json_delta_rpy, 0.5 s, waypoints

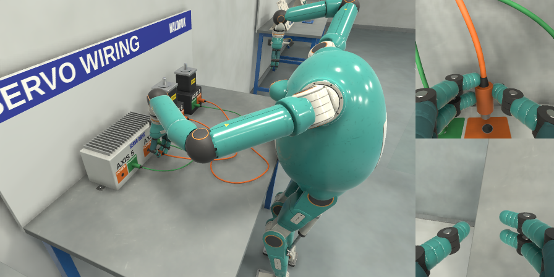R 269 -470 194, 0 0 -100, -23 97 0, 32, tips 0 -25 146, 12 24 147, -12 24 146. L 529 278 52, 7 -1 -100, 9 100 0, 11, tips 0 15 145, 12 -12 146, -12 -15 146. Base. Camera 20 980 699, 33 -75 -57, -92 -40 0

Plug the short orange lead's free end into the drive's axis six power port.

{"right": {"position": {"x": 0.1, "y": 0.1, "z": 0.0}, "thumb": {"thumb_x": 0.0, "thumb_y": 0.0, "thumb_z": 0.1}, "index": {"index_x": 0.0, "index_y": -0.1, "index_z": 0.1}, "middle": {"middle_x": 0.0, "middle_y": 0.5, "middle_z": 0.3}}, "left": {"position": {"x": 16.5, "y": 1.9, "z": -0.4}, "rotation": {"roll": -0.3, "pitch": 0.8, "yaw": 0.0}, "grip": 0.00, "thumb": {"thumb_x": 0.0, "thumb_y": -21.4, "thumb_z": -10.7}, "index": {"index_x": 0.0, "index_y": 14.9, "index_z": -7.0}, "middle": {"middle_x": 0.0, "middle_y": 16.5, "middle_z": -6.9}}}
